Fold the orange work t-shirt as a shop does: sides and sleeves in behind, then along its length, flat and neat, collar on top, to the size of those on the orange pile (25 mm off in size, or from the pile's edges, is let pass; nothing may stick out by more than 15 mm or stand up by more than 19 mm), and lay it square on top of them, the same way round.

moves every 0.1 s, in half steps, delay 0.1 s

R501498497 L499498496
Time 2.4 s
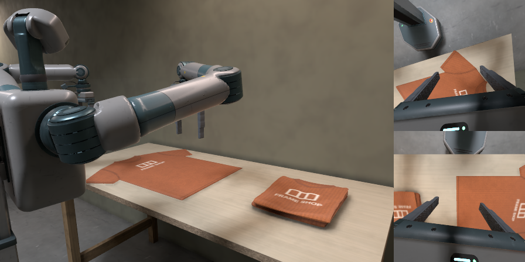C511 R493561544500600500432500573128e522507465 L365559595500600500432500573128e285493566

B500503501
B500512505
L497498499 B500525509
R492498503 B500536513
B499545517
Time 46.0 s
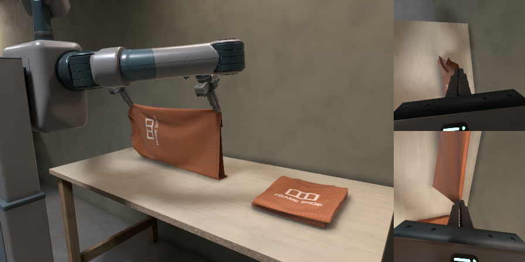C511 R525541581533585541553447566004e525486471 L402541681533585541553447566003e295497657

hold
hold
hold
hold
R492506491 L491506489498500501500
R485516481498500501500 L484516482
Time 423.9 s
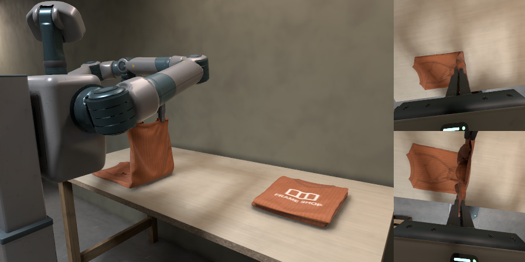C511 R428554566500600500577500437006e500493523 L456554601499600500577501436003e372491610

hold
L502496496
hold
R501498494 L504498495 B500501500
R503498493 L505498492 B500502500
R505498492 L505498492 B500503500
R506498491 L506498491 B500504500
R510498489 L510498489 B500505500
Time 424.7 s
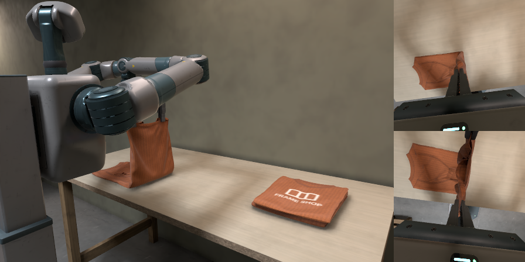C511 R427554566500600500577500437006e500493523 L456554601499600500577501436003e372491611

R511498488 L511498488 B500506500
R513498487 L513498487 B500507500
R515498486 L513498487 B500507500
R516498485 L515498486 B500508500
R517498482 L517496482 B500509500
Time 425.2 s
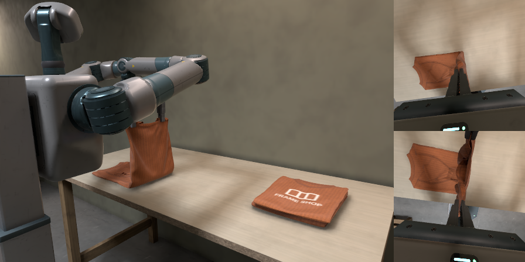C511 R427554567500600500577500437006e500493524 L456554602499600500577501436003e372491613

R519498481 L519496481 B500509500
R519498481 L520498480e522496493 B500510500
R522498479 L522498479 B501511500
R522498479 L522498479 B501512500
R524498478 L524498478 B500512500
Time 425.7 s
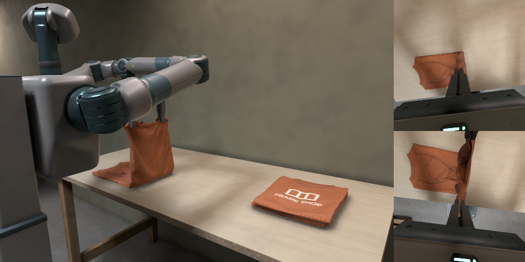C511 R427554567500600500577500437006e500493524 L456554602499600500577501436003e372490615

R525498476 L524498478 B500513500
R526498474 L524496475 B500513500
R527498475 L527498475 B500514500
R529498474 L529498474 B500514500
R529498474 L530498473 B500515500
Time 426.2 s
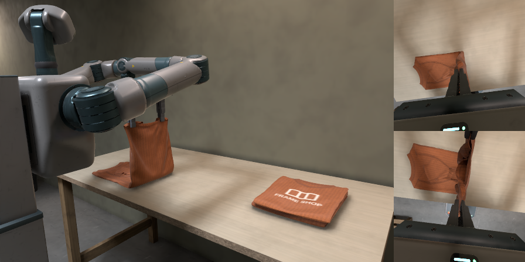C511 R427554567500600500577500437006e500493525 L456554602499600500577501436003e373490618

R530498473 L529498471 B500515500
R529498471 L529498471e533496485 B500516500
R531498470 L531498470 B500516500
R531498470 L531498470 B500516500
R531498470 L533498469 B501516500
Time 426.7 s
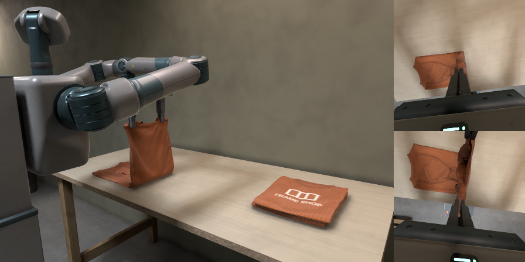C511 R427554567500600500577500437006e499494524 L456554602499600500577501436003e373489620

R533498469 L534498471 B501517500
R534498471 L534498471 B500517500
R531498470 L531498470 B500517500
R531498470 L531496468 B500517500
R533498469 L533498469e535500480 B500517499
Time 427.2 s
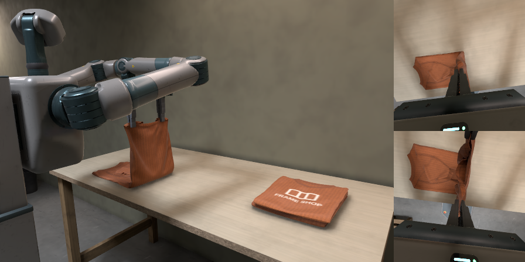C511 R427554567500600500577500437006e499494524 L456554602499600500577501436003e374489622

R534498471 L533498469e536500479 B500517499
R533498469 L534498471e536502479 B501518500
R533498469 L533498469e536504479 B500517500
R531500470 L532498472e535502477 B500517500
R533498469 L533498469 B500517500
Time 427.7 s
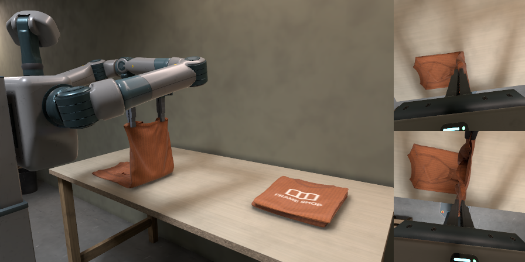C511 R427554567500600500577500436006e497495522 L456554602499600500577501436003e374488624

R531498470 L531498470 B500517500
R532498472 L530498473 B500516500
R529498471 L529498471 B501516500
R530498473 L530498473 B501516500
R529500474 L529500474 B500515500
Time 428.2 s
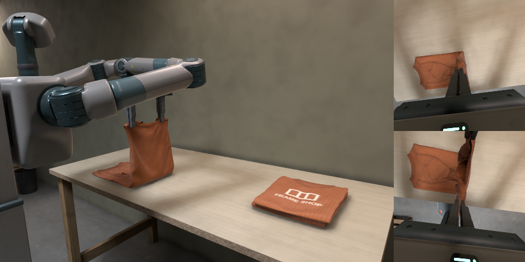C511 R427554567500600500577500436006e496496519 L456554602499600500577501436003e374489624

R526498474 L527498475 B500515500
R526498474 L525496472 B500515500
R524498475 L526498474e527502475 B500514500
R524498478 L524498478e525500476 B500513500
R524498478 L524498478 B500513500
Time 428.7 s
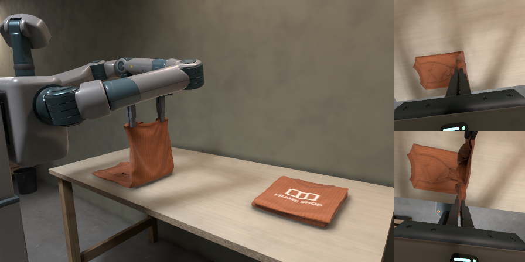C511 R427554567500600500577500437006e494498517 L456554602499600500577501436003e374489624

R522498479 L522498479 B500512500
R520498480 L520498480 B500511500
R520498480 L520498480 B501511500
R519498481 L519498481 B501511500
R516498485 L516498485 B500510500
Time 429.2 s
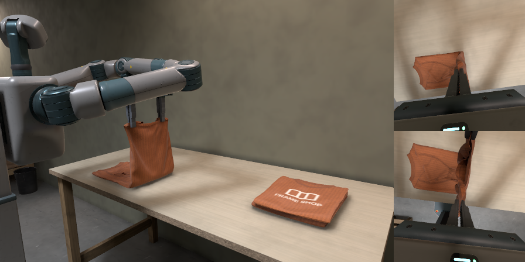C511 R427554567500600500577500437006e492499514 L456554601499600500577501436003e374489624

R515498486 L515498486 B500509500
R513498484 L513496484 B500508500
R513498487 L512498485 B500507500
R511498488 L511498488 B500506500
R508498490 L508498490 B500506500
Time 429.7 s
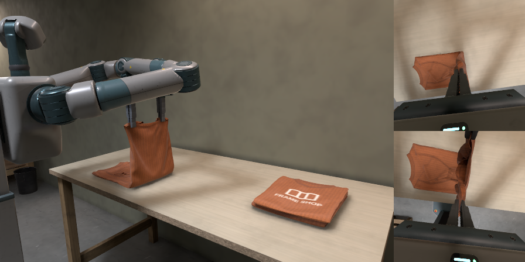C511 R427554566500600500577500437006e490500512 L456554601499600500577501436003e374490623

R506498491 L506498491 B500505500
R505498492 L505498492 B500504500
R503498493 L504498495 B500503500
R503498493 L504498495 B500503500
hold
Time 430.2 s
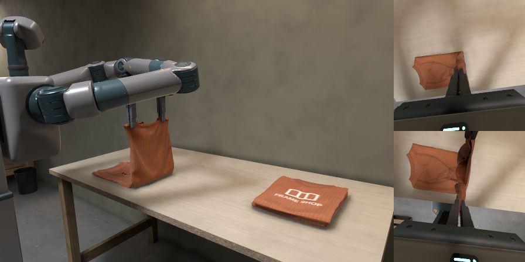C511 R428554566500600500577500437006e490500511 L457554601499600500577501436003e374491623

R499498498 L498498497
hold
hold
hold
L496498501499500498500
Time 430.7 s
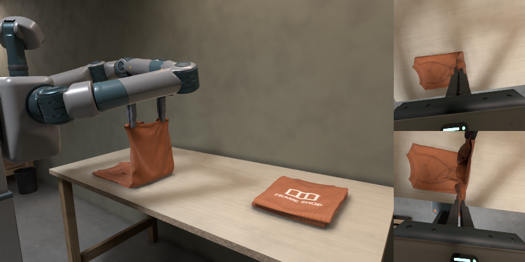C511 R428554566500600500577500437006e490500511 L457554601499600501577501436003e374491622

hold
hold
hold
hold
R489498505 L489498505
R482500512 L482500512
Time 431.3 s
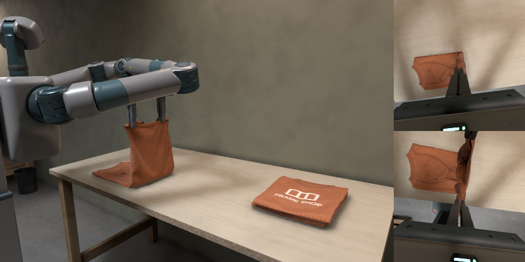C511 R428554566500600500577500437006e489500511 L456554601500600500577500436003e374491623

R474502519499500498500 L474502519499500498500
R470504524 L469504525
R465508527498500497500 L465508527498500497500
R462512530 L462510530
R459516532 L460514531
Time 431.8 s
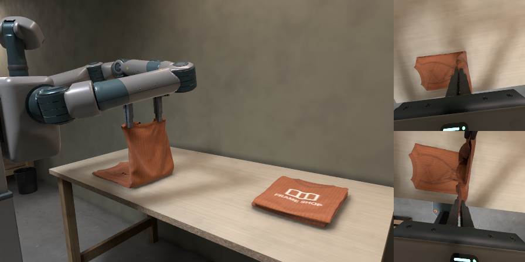C511 R422556571501600499577498437006e486500520 L451556606501600499577499436003e368492630

R455518534499500498500 L458518534496500498500e458510542
R455522537 L455522537e455514544
R451526539498500497500 L450526540496500498500e450516547
R449534543 L448534541
R446542545498500497500 L446542545498500497500
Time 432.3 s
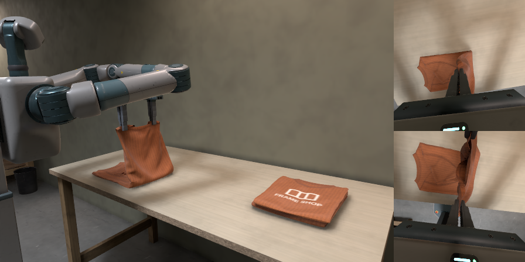C511 R413561579503600498577496437006e480501534 L442561614503600498577496436003e358494640

R443554544 L444554546
R444564546498500497500 L442564547498500497500
R442572547 L442574547
R442578547498500497500 L442578547498500497500e440550544
R444582546 L443582544496500498500e438550540
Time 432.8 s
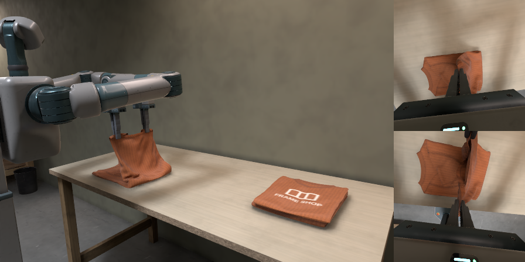C511 R401575589505600495577493437006e470509550 L430575625505600496577494436003e345503650

R446582545499500496500 L446580545497500495500
R449578543499500496500 L447578544497500495500
R451574542499500496500 L451574542497500495500
R454572539498500497500 L454572539495500496500
R457570537497500495500 L456570538495500496500
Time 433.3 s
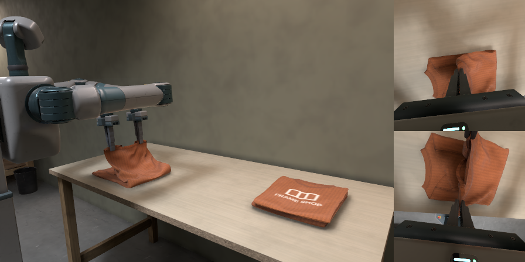C511 R391591598508599493577490437006e461517561 L420591633508600494577490436003e334511656

R459566536497500495500 L458566534497500495500e448546519
R461560532497500495500 L463560531497500495500e452536514
R465554527 L465554527497500495500
R470548524499500496500 L470548527497500495500
R474544522499500496500 L473544520497500495500
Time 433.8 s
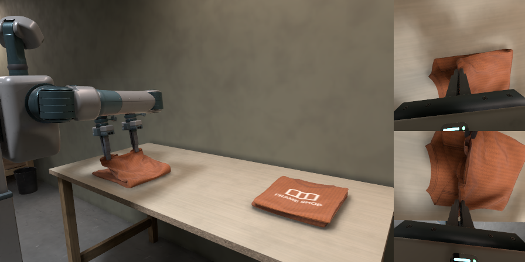C511 R382605606511599490576485437006e447527571 L411605641511599490576485437003e321521661

R474538519498500497500 L476538518
R478532517498500497500 L479534516498500497500
R483528514498500497500 L481528515498500497500
R485524510 L484524513498500497500
R487518509501500497500 L487518509
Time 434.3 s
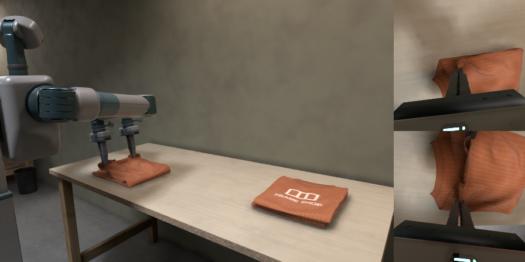C511 R378613610514598488576481437006e440532575 L407613645514598488576482437003e315527662

R492512505 L492510505499500498500
hold
hold
hold
hold
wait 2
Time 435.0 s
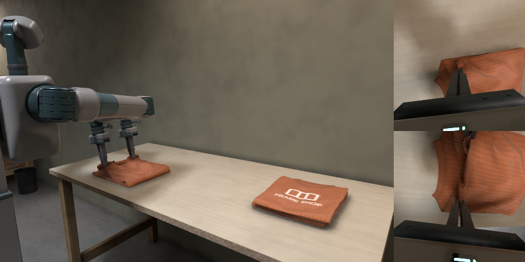C511 R377615611515598488576481437006e438533576 L406614646515598488575481437003e313528662

hold
R497500499499500498500 L497502499499498498500
R496504501497498499500 L492506503
R492510503496498498500 L488510508498498497500
R491514504496496498500 L485514510498498497500
R489516505497496495500 L484516513495496496500
R488516508497496495500 L484516513495496496500
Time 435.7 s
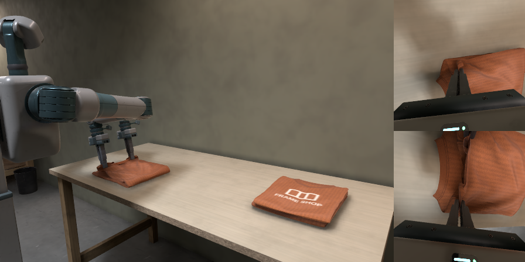C511 R375617612517598486576478439006e434534577 L403617648517598486576478439003e310530662

R490514507 L485512510
R492510505499498498500 L488510508498498497500
R496506501 L492506503499498498500
R499502498
hold
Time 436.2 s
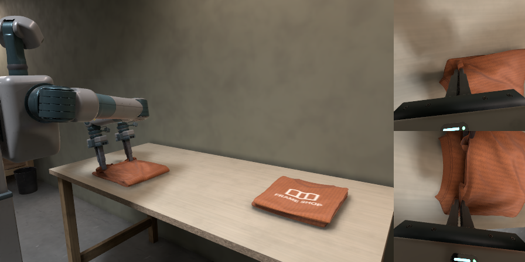C511 R374619613519597485577476441006e431536579 L401619650519597485577476441003e306532663

hold
R499500498501500502510 L499498498501500502513
R497500499502500503519 L498498501503500505522
R496500501504500507500 L498498501506500506500
R496498501506500506505 L497498502506500506505
R495498503507500507500 L492500503506500506500
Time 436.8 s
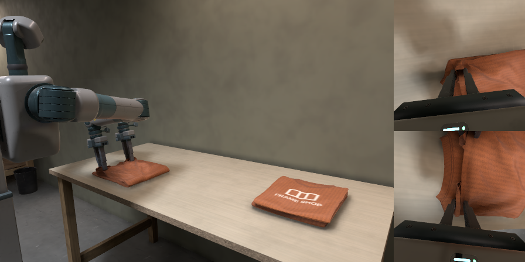C511 R373620614516598487577479440030e432536578 L401620651516598487577479440030e308531663

R490500507507500507503 L489500505507500507503
R485500510505500508500 L485500510507500507500e510486501
R480500513505500508500 L482500512507500510500e510484501
R478500517507500507500 L478498517507500510500e503490501
R476498518508500509500 L476498518507500510500e500494500
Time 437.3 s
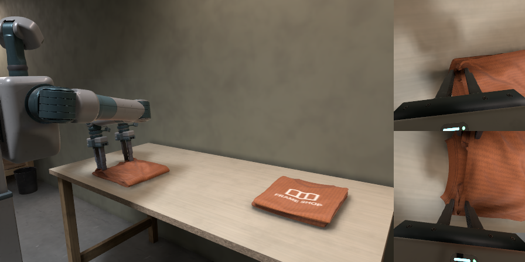C511 R370620617510599491578486439033e433538578 L397620653510599491578487440033e309529663

R476498518507500507500 L476498518507500507500e496496501
R478498517507500507503 L477498515506500506503e498492501
R476498518506500506500 L477498515506500506500e498496501
R476498518506500506500 L476496518506500506500
R478498517 L476496518504500507500
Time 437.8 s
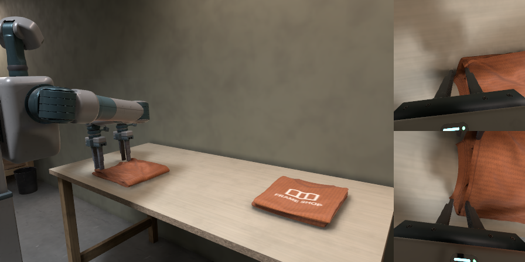C511 R365620621506600495579493439036e431539578 L392620658506600496579493439036e307527663

R478496514503500505500 L478496517503500505500
R483494511504500507500 L483494511503500505500
R488490508506500506500 L488490508505500504500
R493478504506500506500 L493478504506500506500
R496466501 L494466502
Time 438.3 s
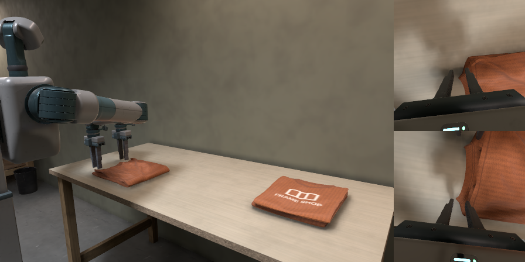C511 R361619624502600498579498439036e430539579 L389619661502600499579498439036e306526663

R497458499502500503500 L497458499503500505500
R499456498 L499456498
R505456492501500502500e515470497 L506456494
R509458485 L515456490500502500500
R515456476501502502500 L523456485
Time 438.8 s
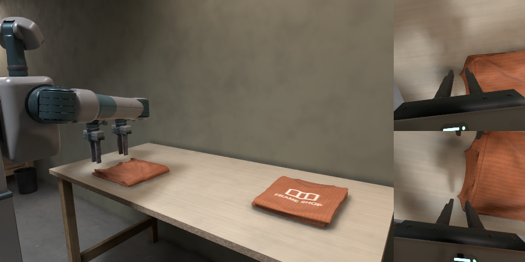C511 R362610623500600500579500439036e433533578 L389610661500600500579500439036e307521663

R521458467500504500497 L531458478500504500497
R526456459500506500500 L539456475500504500500
R529458457e526488488 L540456474500504500500e543476493
R521470467e531484485 L530468480500504500500
Re516490492
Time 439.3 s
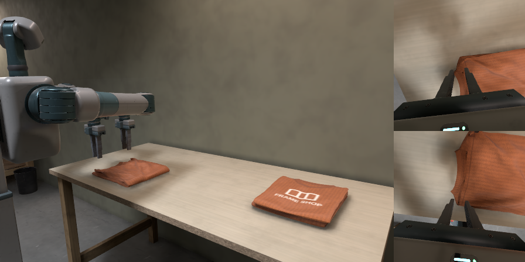C511 R367602616500600500577500437033e440529575 L397602656500600500577500437033e313516662

L504494495
hold
hold
hold
hold
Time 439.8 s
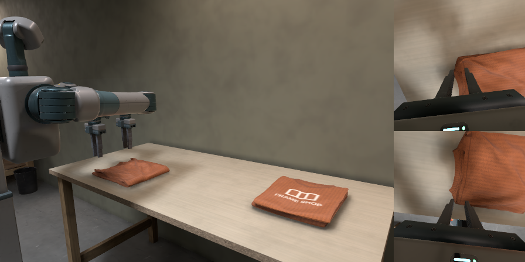C511 R367601616500600500577500437033e441527575 L397601656500600500577500436033e314516662

hold
hold
R511510483 L515510483
R523524469 L533524467
R536540453 L551538450
R541548445 L561548444
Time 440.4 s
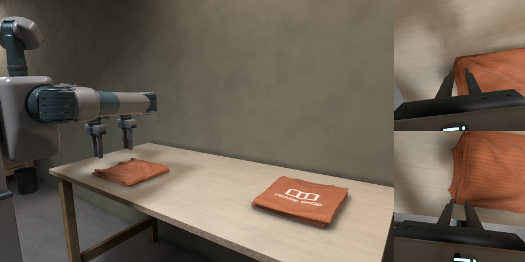C511 R369604613500600500577500437033e445530572 L400604653500600499577500436033e319518661

R541552445 L558552443
R533552452 L551552450
R523556469 L533556467e548534483
R512560482 L517558482
R503556491 L505556492
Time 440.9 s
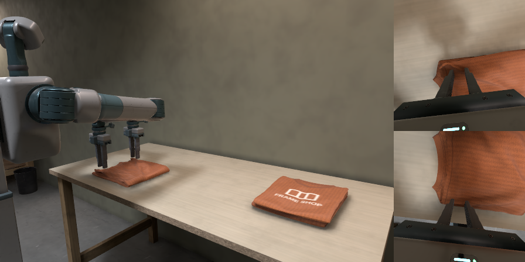C511 R376615604500600500577500437033e452537567 L411615643500600500577500436033e331525658

R501548497 L499548496
R499532498 L499532498
R501518497 L499518498
hold
R501500497 L499504498
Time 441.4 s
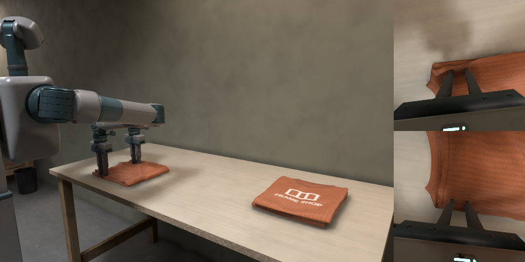C511 R377623603500600500577500437033e451541566 L411623643500600500577500436033e331529657

R499480498 L499484498
R504458495 L501462494
R522444479 L518446476
R545442459 L538442456
R562460445 L552460437e563480476
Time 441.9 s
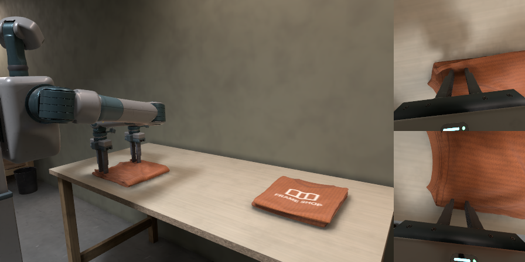C511 R379617602500600500577500437033e455537564 L413617642500600499577499436033e333526657

R566484443 L557484437
R549518458e544506457 L542516454
R524542478 L520542475
R506552491 L503552491
R499548498 L498548497
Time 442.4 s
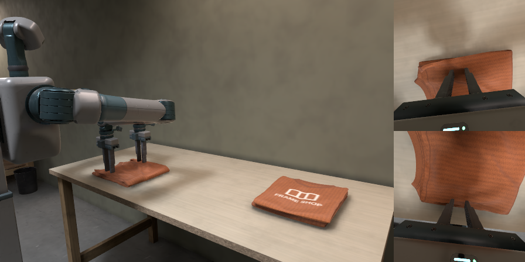C511 R389617593500600500577500437033e463537556 L422617632500600500577500436033e342526653

R499532498 L499532498
R499518498
L499510498
R499502498 L499506498
R499482498 L499486498
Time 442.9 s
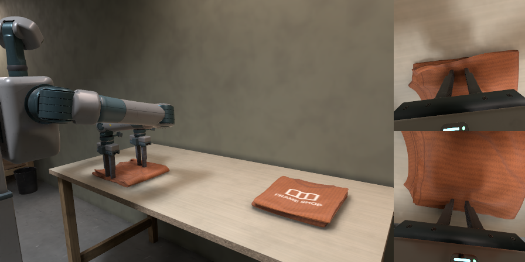C511 R389623593500600500577500437033e463541556 L421622632500600500577500436033e343530652

R502458496 L502464496
R523444480 L520448480
R545442463 L541444461
R563462447e559466437 L557460444e566482466
R567486445 L562484441
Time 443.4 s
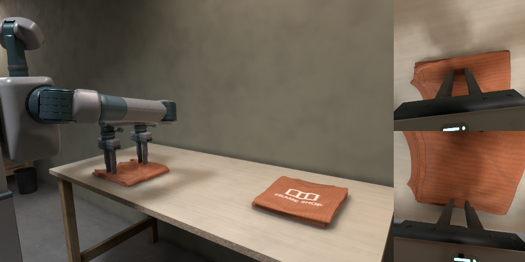C511 R393615590500600500577500437033e469535550 L425615628500600500577500436033e347526650

R549518461 L545516456
R525542479 L522542479
R507552493 L506550494
R499548498 L497548499
R497532499 L497532499
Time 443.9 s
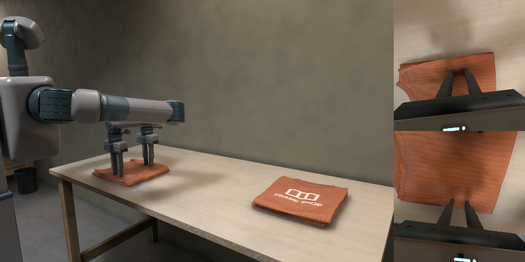C511 R401620584500600500577500437033e474539543 L433620622500600500577500436033e354530645

R497518499 L499518498
hold
R499502498 L497504499
R499482498 L497484499
R502460496 L502462496500500500500
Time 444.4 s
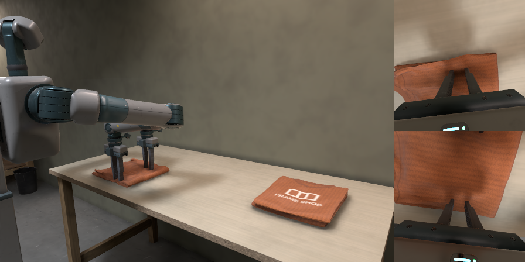C511 R401623584500600500577500437033e474540543 L433622622500600500577500436033e354531645

R520444482e523458480 L528448491e523470485
R540442467e538452456 L554444484
R557460456e545462437 L577460479
R563486454 L581484478
R545518466 L558516486
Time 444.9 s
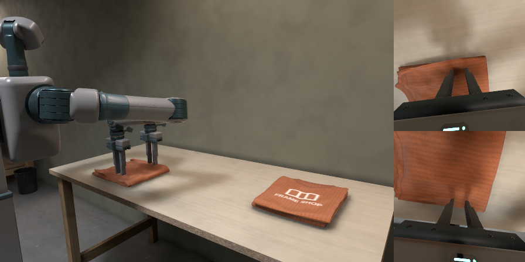C511 R408614579500600500577500437033e481532535 L442614620500600500577500436033e363527639

R522542483 L529542493
R504552495 L506552498
R497548499 L498546501
R497532499 L497532499
R499518498 L499518498
